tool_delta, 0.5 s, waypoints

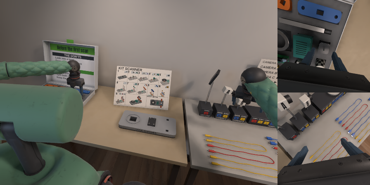R 596 424 646, 41 88 24, 71 -14 -69, 110. L -421 591 964, 0 100 0, 98 0 -20, 56. Base. Camera 679, 3 50 86, 100 -6 0

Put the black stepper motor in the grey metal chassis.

R500500500 L501500519500500500500 B500500500
